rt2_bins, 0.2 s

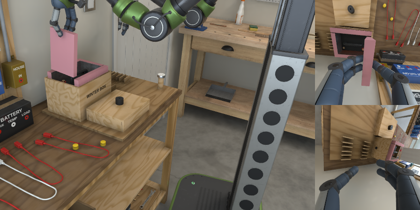R 633 -198 271, 7 64 -77, -18 77 62, 41, tips 0 -30 145, 12 29 147, -12 29 146. L 672 268 358, 8 -2 -100, 17 99 0, 15, tips 0 17 145, 12 -16 146, -12 -16 146. Base. Camera 70 1191 642, 22 -86 -47, -96 -28 7

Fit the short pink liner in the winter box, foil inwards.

0 128 128 128 128 128 128 171 128 128 128 128 128 128 128 128 128 127 128 124 128 128 128 255 128 128 128 128 128 128 128 128 128 128 128 128
